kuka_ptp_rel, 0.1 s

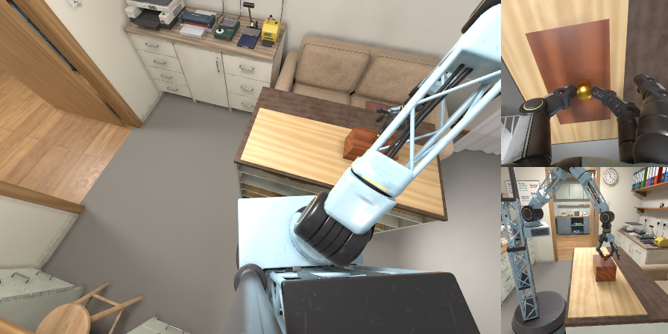R joints 41 42 -6 104 8 34 -21, 519 -475 169, 0 0 -100, 86 -52 0, 23, tips 0 -25 175, 30 94 176, 0 22 178, -30 94 176. Torso joints 662. Camera 1 200 952, 43 -2 -90, -5 -100 0

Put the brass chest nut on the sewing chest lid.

PTP_REL {A1 -2.22, A2 0.35, A3 -2.93, A4 -0.06, A5 3.23, A6 0.52, A7 8.94}
GRIP(8.3)
